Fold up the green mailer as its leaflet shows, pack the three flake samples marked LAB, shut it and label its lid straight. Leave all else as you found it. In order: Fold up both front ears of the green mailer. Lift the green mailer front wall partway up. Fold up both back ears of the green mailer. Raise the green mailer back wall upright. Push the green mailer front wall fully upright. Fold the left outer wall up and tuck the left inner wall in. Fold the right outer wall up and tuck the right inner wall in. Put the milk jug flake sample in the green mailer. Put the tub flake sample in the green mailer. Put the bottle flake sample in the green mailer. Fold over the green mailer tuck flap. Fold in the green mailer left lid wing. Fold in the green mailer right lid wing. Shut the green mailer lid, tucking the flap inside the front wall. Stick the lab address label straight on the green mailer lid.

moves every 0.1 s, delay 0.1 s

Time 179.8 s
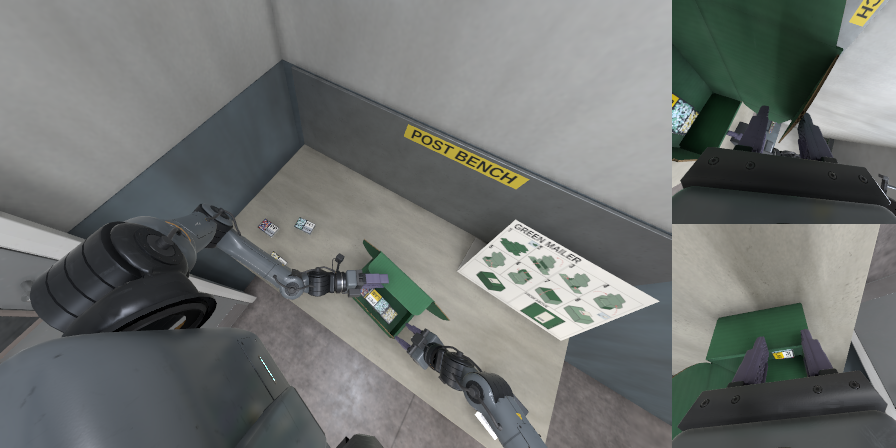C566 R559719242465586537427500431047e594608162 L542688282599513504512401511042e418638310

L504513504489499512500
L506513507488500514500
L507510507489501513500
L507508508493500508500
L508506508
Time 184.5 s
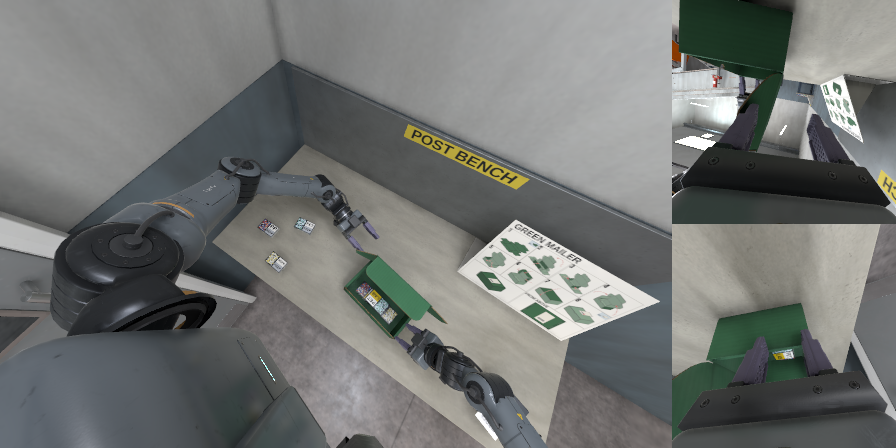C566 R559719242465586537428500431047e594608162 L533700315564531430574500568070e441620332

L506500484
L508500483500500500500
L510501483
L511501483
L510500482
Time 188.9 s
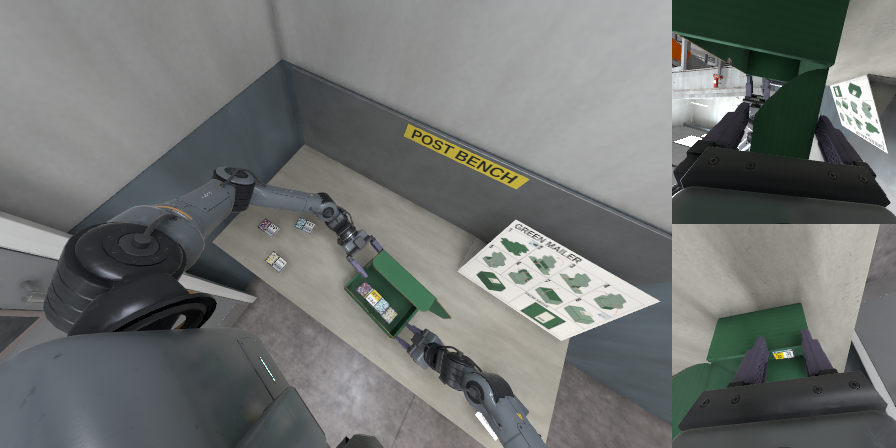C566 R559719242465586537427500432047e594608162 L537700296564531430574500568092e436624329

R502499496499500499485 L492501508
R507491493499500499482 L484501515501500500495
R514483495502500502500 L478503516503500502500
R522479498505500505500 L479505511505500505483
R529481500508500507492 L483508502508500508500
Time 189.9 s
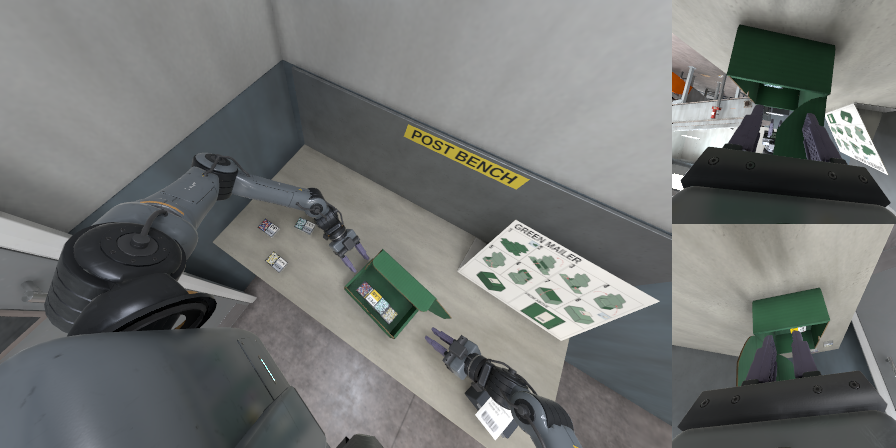C566 R580705242452572551427500432025e596601154 L524706299555558440574500568051e426617333

R530491514510500509500 L490510488513500512500
R528495520510500509500 L490511488512500512500
R523498524510500510500 L491511490512500512500
R518500525510501510500 L492511492512500511500
R504501523509501509500 L495514493508501507500
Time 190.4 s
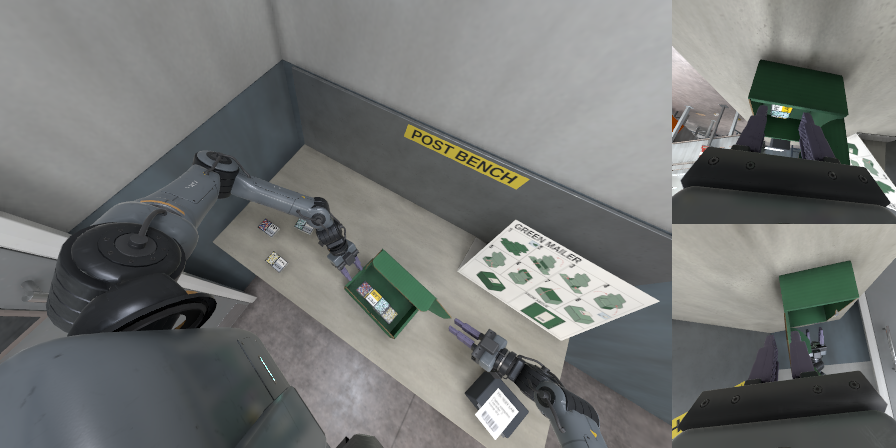C566 R596700250441550563427500432021e594607166 L518712292539582458573501568046e428616334

R491501520509500508500 L496518495
R486501515507500506500 L495516496
R487500511505501504500 L495511498
R493500506 L497507499
hold
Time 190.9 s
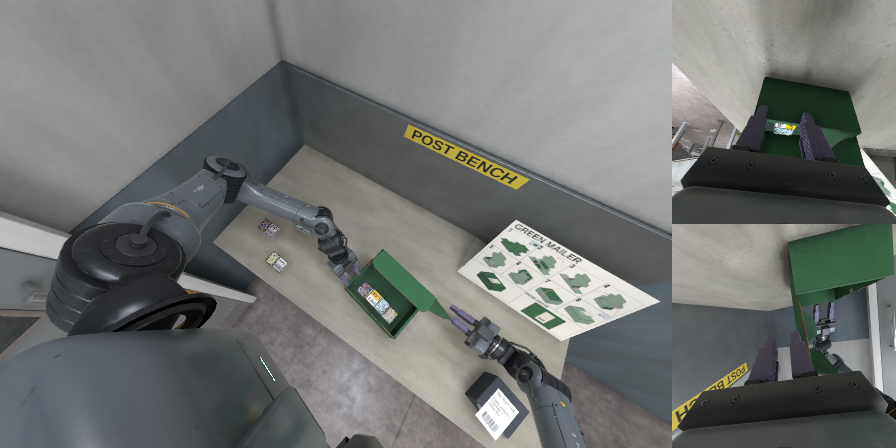C566 R593701260436532570427500432021e589616177 L516719290534586463574500567045e431619332

R501500499500500500500
hold
hold
R494500499500499500509
R488500498500498500521
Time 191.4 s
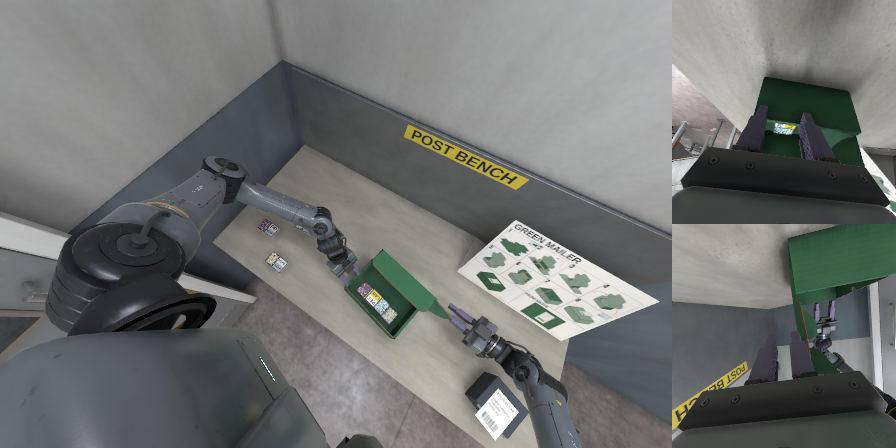C566 R593701261436532570427500432021e588617177 L516719290535586463574499567045e430619332

R487500496
R490500496500500500529
R490500497
R488501499500500501515
R486500502
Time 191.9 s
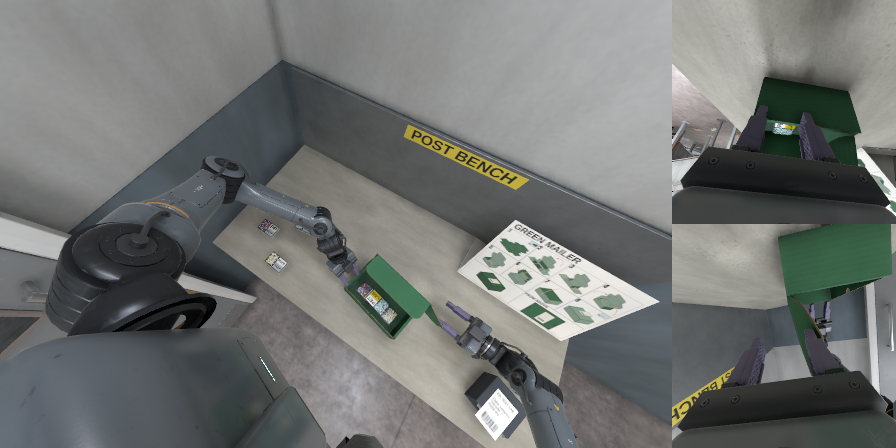C566 R588701260435532569427501431056e589616173 L516719290535586463574499567045e430619332

R485500503500500500505
R485501506
R483501509
R483500512
R484500511
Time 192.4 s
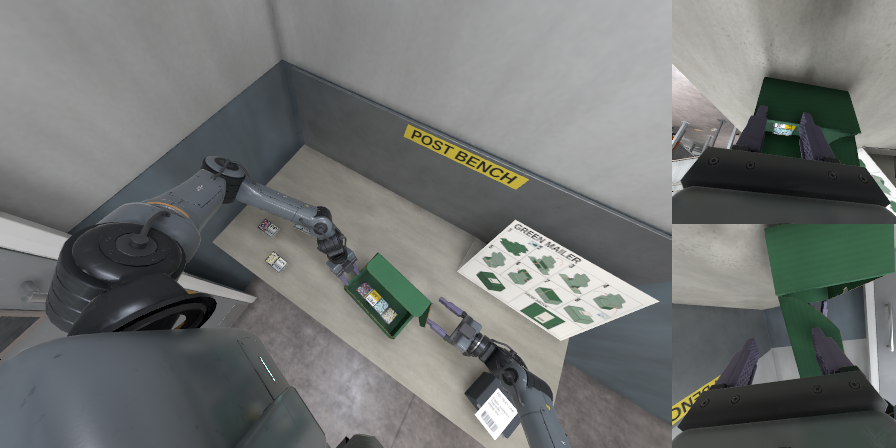C566 R580701262435532569428500431074e589617170 L516719290535586463574499567045e430619332

R482501510
R480501509500500500491
R484500512
R489500515500500500479
R492500515
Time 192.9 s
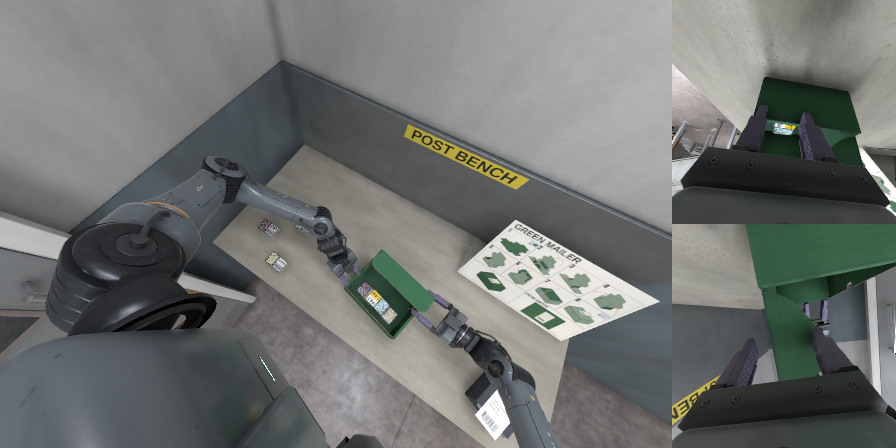C566 R571701268434531568428500431074e587619171 L516719290535586463574499567045e430619332

R494500513500501500480
R496500511
R496501509500500500482
R496501507e501499506
R497500504499500500487
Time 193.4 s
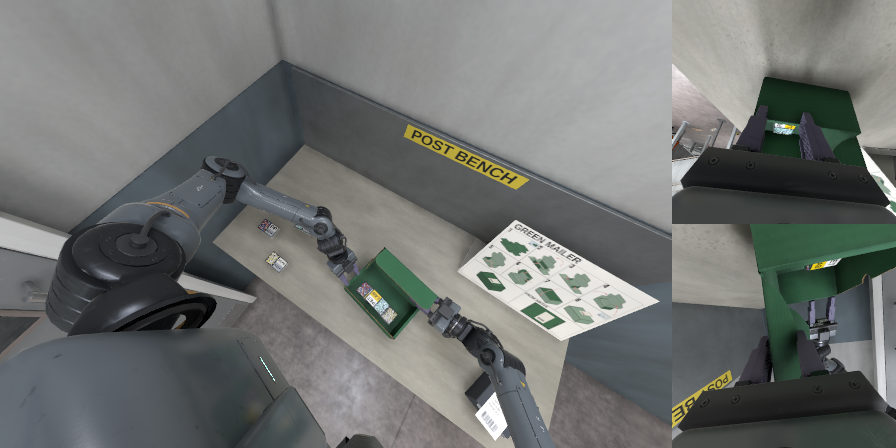C566 R568701275434531569428500431028e586621176 L516719290535586463574499567045e430619332

R499500503
R501500503
hold
hold
R500500500500501500496
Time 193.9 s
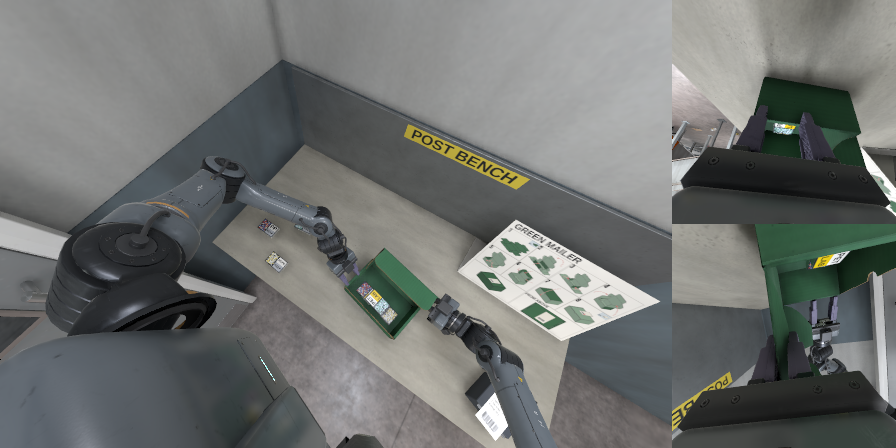C566 R568700277434532568428500431015e586620178 L516718290535586463574499567045e430619332

hold
R501500500501500500516
hold
hold
R500500499500501500500
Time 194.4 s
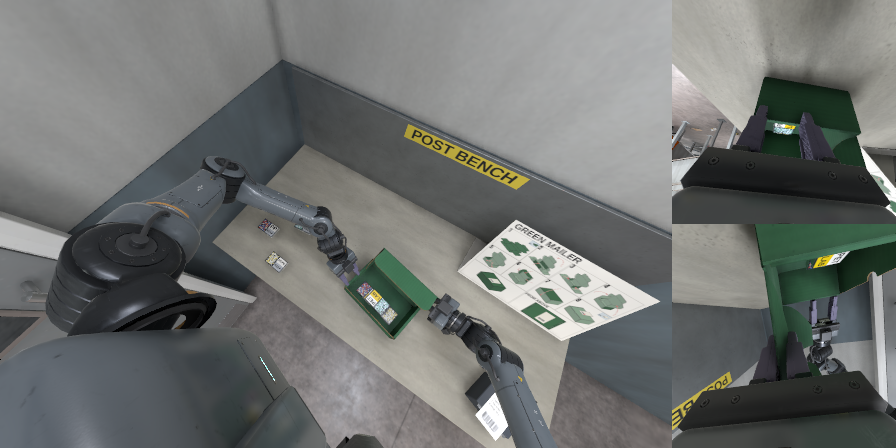C566 R568700277434531568428500430013e586620178 L516718290535586463574499567045e430619332

hold
hold
R499501499500500500526
R497501497
R494500495500500500536
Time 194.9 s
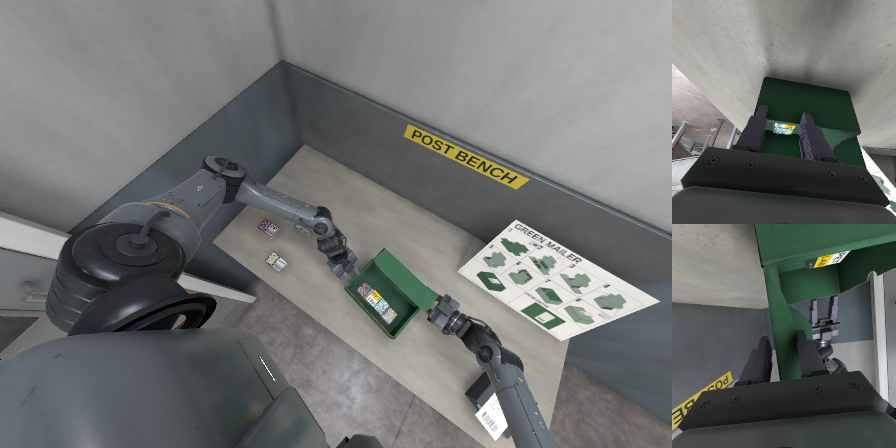C566 R568700277434531568428500431043e586620177 L516718290535586463574499567045e430619332

R493500491
R494500489500500500522
R496501486
R498501485
R502500481
